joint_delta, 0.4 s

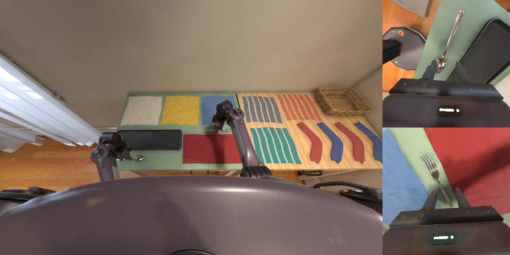R joints 17 1 -4 70 -30 -87 -37, 526 -169 843, -1 0 -100, -94 33 0, 45. L joints -10 -6 32 101 -34 -90 -67, 352 356 842, 0 -1 -100, 92 38 0, 47. Torso joints 872. Base. Head 0 60. Camera 121 1 1566, 49 0 -87, 0 -100 0

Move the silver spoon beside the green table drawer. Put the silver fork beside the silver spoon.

R538515474428464547438492 L503521532465443530421493 B500500500 E500499
